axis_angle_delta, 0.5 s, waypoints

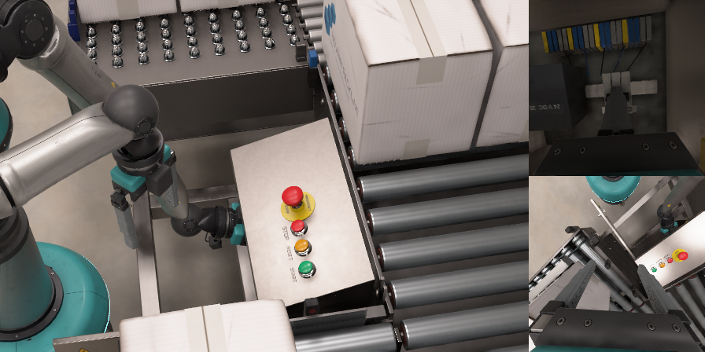R 397 59 936, 0 0 -100, 0 100 0, 80. L 402 435 482, 72 64 -28, -66 75 0, 0. Camera 966 -435 1944, -37 51 -78, 81 58 -1

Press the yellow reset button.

right position: -0.1 -0.1 0.0; rotation: 0.60 -0.80 -0.01 0.1
left position: -4.8 -7.1 2.0; rotation: 0.67 -0.74 0.03 1.0; gripper: 0.0
